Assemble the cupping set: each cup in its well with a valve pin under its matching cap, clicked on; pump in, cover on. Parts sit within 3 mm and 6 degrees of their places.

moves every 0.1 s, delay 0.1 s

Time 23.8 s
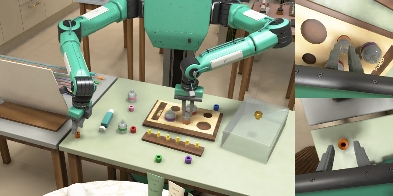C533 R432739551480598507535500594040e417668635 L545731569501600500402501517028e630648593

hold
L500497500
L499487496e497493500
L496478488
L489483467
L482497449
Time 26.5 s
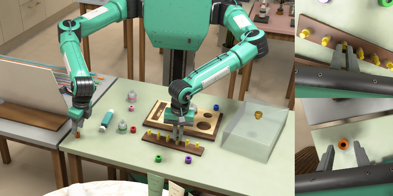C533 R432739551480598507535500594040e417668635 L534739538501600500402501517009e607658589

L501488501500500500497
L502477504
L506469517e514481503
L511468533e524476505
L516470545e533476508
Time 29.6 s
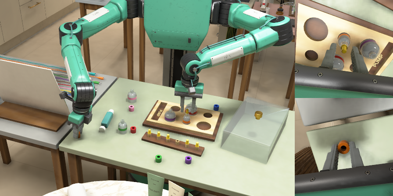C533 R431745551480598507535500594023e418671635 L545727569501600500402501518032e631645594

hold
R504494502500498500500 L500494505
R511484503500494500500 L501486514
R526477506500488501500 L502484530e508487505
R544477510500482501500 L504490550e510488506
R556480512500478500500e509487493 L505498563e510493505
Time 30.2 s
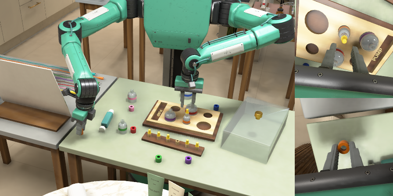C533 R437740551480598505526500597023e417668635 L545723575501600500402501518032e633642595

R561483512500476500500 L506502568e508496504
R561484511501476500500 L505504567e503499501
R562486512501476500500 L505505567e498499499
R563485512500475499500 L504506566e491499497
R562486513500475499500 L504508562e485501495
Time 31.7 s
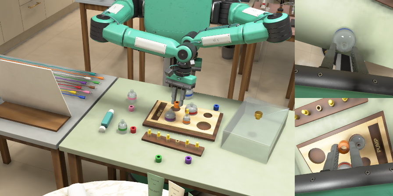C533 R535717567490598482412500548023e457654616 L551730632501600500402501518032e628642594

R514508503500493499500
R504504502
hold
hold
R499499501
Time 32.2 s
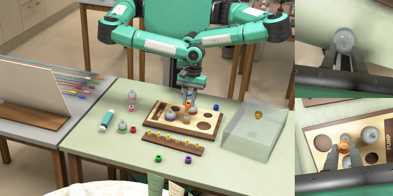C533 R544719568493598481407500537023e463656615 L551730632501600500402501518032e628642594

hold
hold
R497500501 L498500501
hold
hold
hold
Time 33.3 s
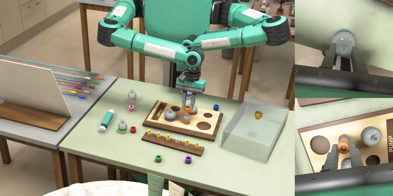C533 R543725568493598481407500537023e463658615 L551734632501600500402501518032e627645593

R499505501
R499502501
hold
hold
hold
hold
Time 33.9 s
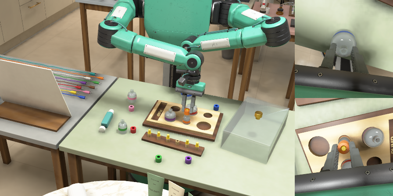C533 R544727568493598481407500537023e463660615 L551735632501600500402501518032e627646593

hold
R500498502
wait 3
R499504501
R499509501
R499512501
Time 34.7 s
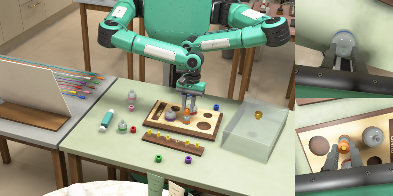C533 R544728569493598481407500537023e463660615 L551735632501600500402501518032e627646593

R499511501
R499511501 L500500501
R499513501
hold
R499512501
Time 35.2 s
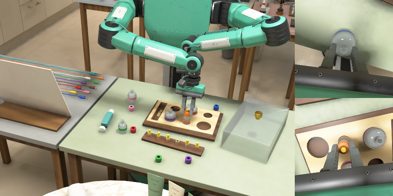C533 R544730568493598479407501537023e463662615 L551735632501600500402501518032e627646593

R499506501
R499501501
R499499502
hold
hold
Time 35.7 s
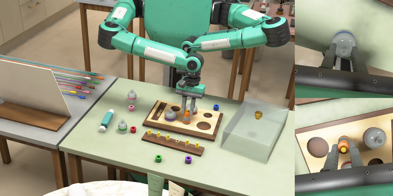C533 R544730568493598480407500537023e463661615 L551735632501600500402501518032e627646593

hold
R500499501500500500513 L499499501500500500478
hold
hold
hold
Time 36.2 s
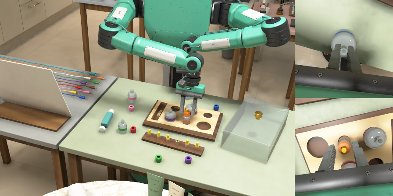C533 R544730568493598481407500537036e463661615 L551735632501600500402501518014e627646593

R499497501 L500498502
R498487501 L500488501
R495476500 L500476498
R481468495 L501465490
R466467489 L504461481e522475514
R453478483 L505465469e527480515
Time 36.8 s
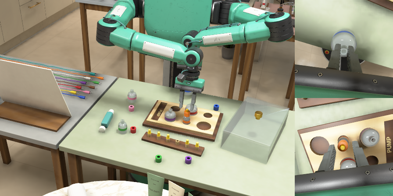C533 R541721568493598480407500536036e460657615 L551726630501600500402501518014e631640595

R446494481 L507472459e527488515
R443505479 L509482452
R444508480500499500500 L510489448
R444509480 L510494446
R443509480 L510496446
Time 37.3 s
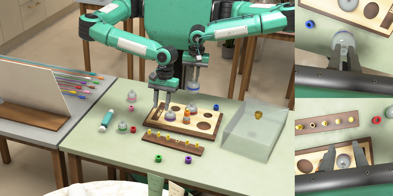C533 R513718558493598481407501536036e441655621 L555714607501600501402500518014e644635602

R444509480 L510499447e505504501
R444510480 L511500446
R449512482 L510504448
R456514485 L509510452
R470515490 L508519460e493512493
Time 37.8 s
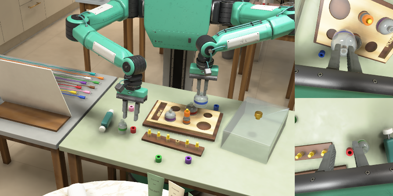C533 R483724548493598481407501536036e427659628 L560714578501600501402500518014e647638602

R484514494 L506524469
R494508499 L503524482
R498502501 L501520493
L500511500
hold
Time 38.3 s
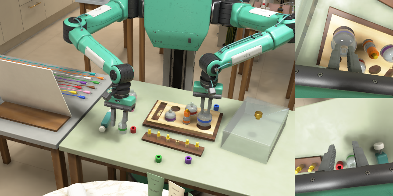C533 R474730545493598481407500536036e424662630 L562725563501600501402501518014e644645599

hold
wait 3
R501499501
hold
hold
hold
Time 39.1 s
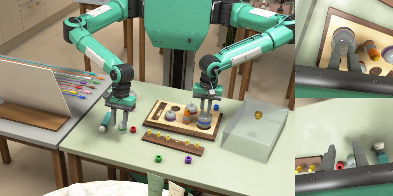C533 R474730545493598480407500536036e424662630 L562726563501600500402501518014e644645599

R500480501
R500460501
R500451502 L500499501
R500455502
R500472501
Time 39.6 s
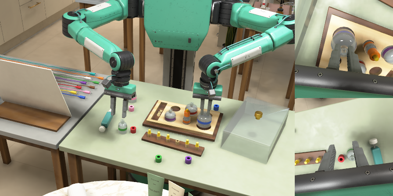C533 R475714545493598480407501536036e424656630 L562726563501600500402501518014e644645599

R500490501
hold
hold
L500502501
L500506500
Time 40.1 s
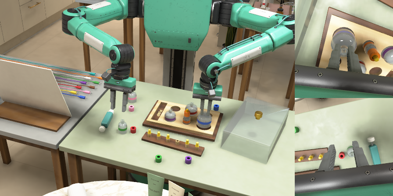C533 R475710545493598480407500536036e424653631 L562726563501600500402501518014e644645599

L500508500
L500508501
L500507501
L500506501
hold
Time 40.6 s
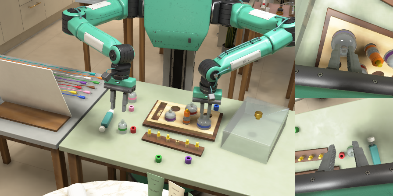C533 R475710545493598480407500536036e424653631 L562731563501600500402501518014e644648599

hold
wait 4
L500498501
hold
hold
hold
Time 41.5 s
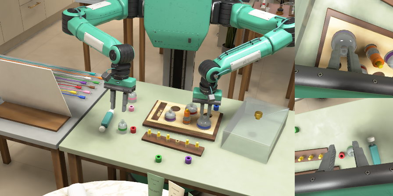C533 R475710545493598480407500536036e424653631 L563731563501600500402501518014e644648599

R499499501500499500496 L500499502500500500514
hold
R500499501 L500499501
hold
R500500504499500501500 L501493498
R501500509497498501500 L502481495e499491501
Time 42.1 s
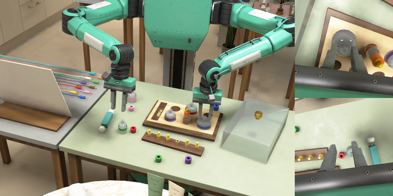C533 R475710544493598481406500535032e424653631 L563731563501600501402501518028e644648599

R502509517495495501500 L505471482e497486501
R502523526492493501500 L509468464
R502534529490492502500 L512471451500501500500
R503535527490492503500 L513478448
R503530521492493502500 L512487457
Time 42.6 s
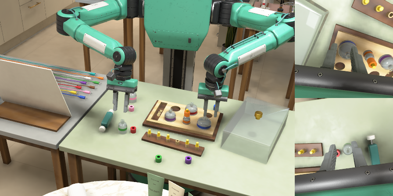C533 R476719554492595469403501526032e415657637 L566718548501600501402500519028e642644599

R502522513495495501500 L509498472
R501513507497497501500 L504504486e490504495
Le493500497
R500500502500500500500
R500499501 L500499501
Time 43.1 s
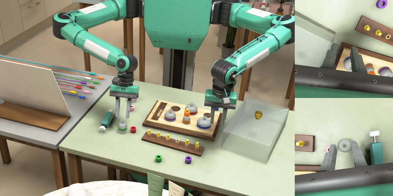C533 R477729560493591460402500518032e411661640 L569716534500600501402500519028e637645596

hold
R500502501 L500499501
R500508501
R500512501
R500511501
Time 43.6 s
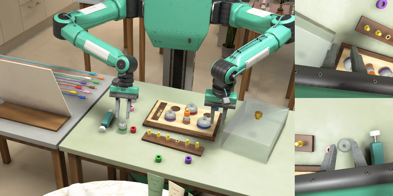C533 R477731560493591460402500518032e411662640 L569716534501600501402500519028e637644596

R500506501
R500502502
hold
hold
hold
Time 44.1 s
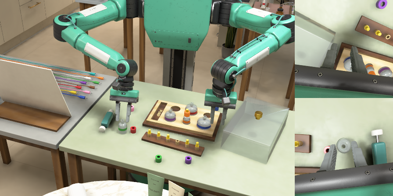C533 R477735561493591460402500518032e411664640 L569716534501600501402500519028e637644596

R500499501500500500478
hold
hold
hold
R502493501500499500500
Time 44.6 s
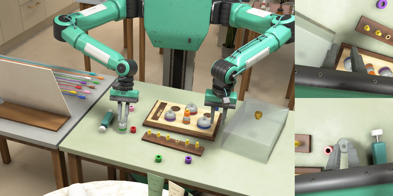C533 R477735561493591460402500518015e411664640 L569716534501600501402500519028e637644596

R504481502500498500500e501488498
R514470505500496500500
R531465509500494500500
R546468513500493500500
R553475515500492500500
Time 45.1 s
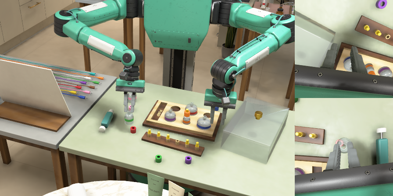C533 R486722563496591460401500511015e413658638 L569716534501600501402501519028e637644596

R557482516500492500500
R559485516500492500500
R559486516500492500500
R558486517500492500500
R558486517500492499500
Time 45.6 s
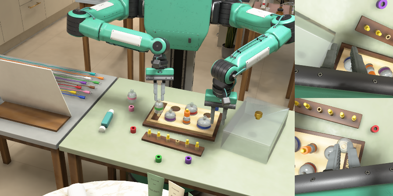C533 R517713570501592460400500496015e429653627 L569716534501600501402500519028e637644596

R558486517500492499500
R558487517500492500500
R559487517500492500500
R558494517500492499500
R556507517499491499500
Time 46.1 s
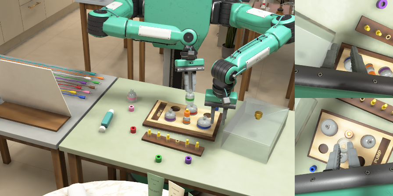C533 R549707577507592461402500482015e453649618 L570716534501600501402500519028e637644596

R546523514499492500500 L499499501
R530536509500493500500
R516538506500494499500
R505530503500496499500
R501518502500497500500
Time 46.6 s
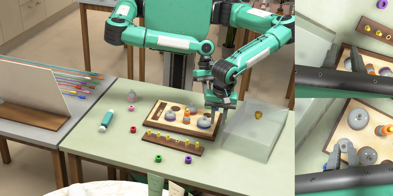C533 R568722582512592462405500469015e470657614 L570716534501600501402500519028e637644596

R500508502500499500500
hold
R499498501
hold
hold
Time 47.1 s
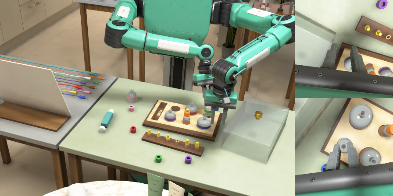C533 R568725582513592462405500468015e470659614 L570716534501600501402500519028e637644596

hold
R498499501
hold
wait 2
R499500502499500500500
R500501503
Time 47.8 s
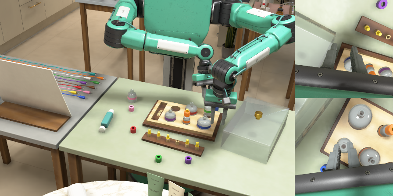C533 R568725582513592462405500468015e470659614 L570716534501600501402500519028e637644596

R500503503499500500500
R499504502
R499506501
R499507501
R500507501
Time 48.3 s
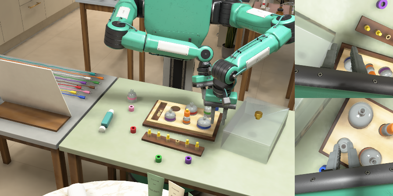C533 R568728582513591461405500468015e470660614 L570716534501600501402500519028e637644596

R500505501
R499503502
hold
R499499501
hold
hold
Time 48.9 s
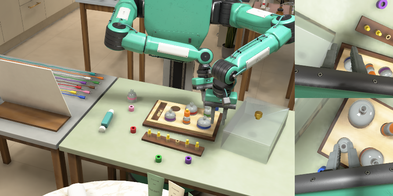C533 R568730582513591461405500468015e470662614 L570716534501600501402500519028e637644596

hold
R499499501500500500517 L499499501500500500497
hold
hold
hold
R496493503500501500500 L495495503
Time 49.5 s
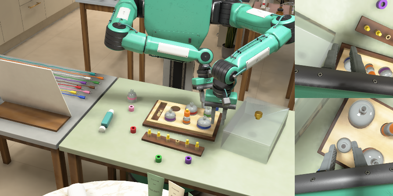C533 R568730582513591461405500468032e471662614 L569716534500600501402500519025e637645596

R490482505502502500500 L487490504
R476478511504505499500 L472492507
R456484519506508499500 L455502510
R442492525508509499500 L443512511e458505486
R436498526509510499500 L440516511
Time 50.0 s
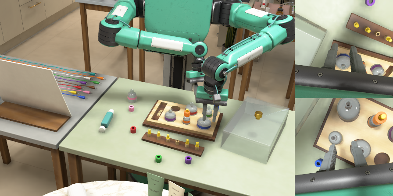C533 R558723587511593465403502475032e461658615 L559715536500600501402500519025e630644594

R436501527509511500500 L441518512
R438502528509511501500 L442519512499499500500e452513491
R439502528510510501500 L445519512e452511494
R437502528510510501500 L449521512
R436502528510510502500 L460521509
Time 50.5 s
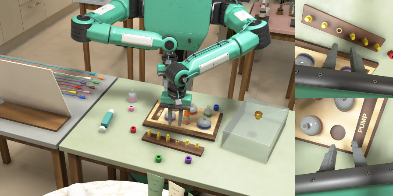C533 R525723602507598479400506494032e431658626 L528725543501600500402501518025e605649589

R436503528510510502500 L475519506
R439504527509510502500e451499541 L489513502
R443506526509509503500
R453510521508508503500
R471513513505505502500 L502498501
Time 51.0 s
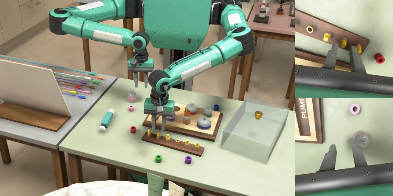C533 R493726617502600495401503513032e404658647 L515734545501600500402501518025e594655589

R486512507503503501500
R496506503
hold
L501499501
hold
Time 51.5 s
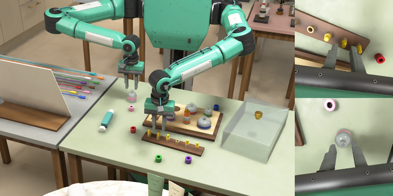C533 R484730621501600500402501519032e399661654 L515734545501600500402501518025e594655589

hold
hold
R503500500
L502499501
hold
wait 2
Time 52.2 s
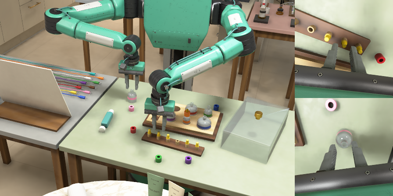C533 R485730620501600500402501518032e399661653 L515734545501600500402501518025e595655589

L500506500
L500512500
L501513501
L501509501
L501504501e496503500
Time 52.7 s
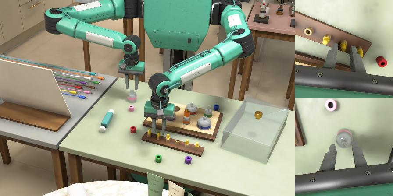C533 R485730620501600500402501518032e399661653 L515738545501600500402501518025e594657589

Le496500500
L501499501
hold
R501499500 L501500501500500500482
hold
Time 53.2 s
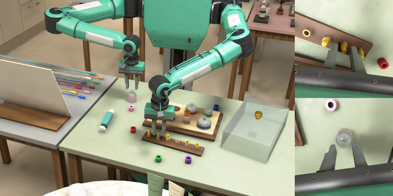C533 R485730620501600500402501518032e399660653 L515739545501600500402501518025e593657589

hold
hold
L501497501
L501487501
L502476504
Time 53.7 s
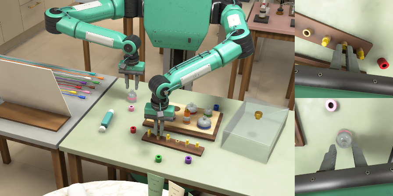C533 R485730620501600500402501518032e399660653 L515739545501600500402501518009e593657589

L507469517
L513468532e525476502
L518471542e532474504
L520476548e532478505
L519482548e530482506
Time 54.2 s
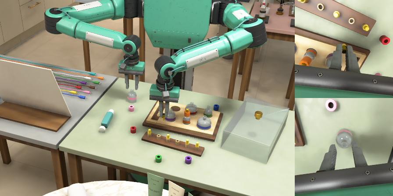C533 R485730620501600500402501518032e399661653 L521724559501600499402501518009e604646590

L517488544e526486506
L513497532
L508505519
L504505508
hold
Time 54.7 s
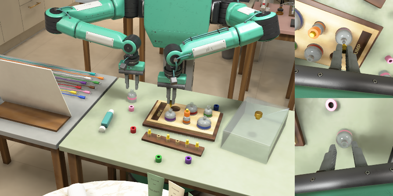C533 R485730620501600500402501518032e399661653 L528721575501600500402501518009e616640592

hold
hold
L500503501
L500506501
L500509501
L500509501
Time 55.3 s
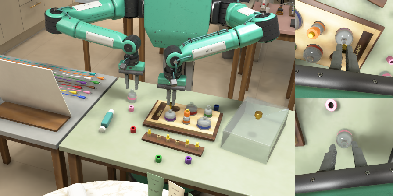C533 R485730620501600500402501518032e399661653 L528723575501600500402501518009e616641591

L501509501
L501507501
hold
hold
hold
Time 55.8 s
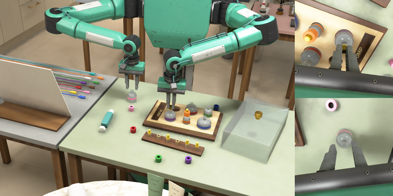C533 R485730620501600500402501518032e399661653 L528727575501600500402501518009e615644591

L500499501500500500516
hold
hold
hold
L501494499
L501486496
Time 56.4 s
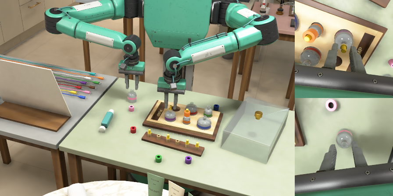C533 R485730620501600500402501518032e399661653 L528727575501600500402501518025e615644591

L499485483
L498493466e490502498
L497503453e483509496
L496511449e479517495
L497515451e477521495
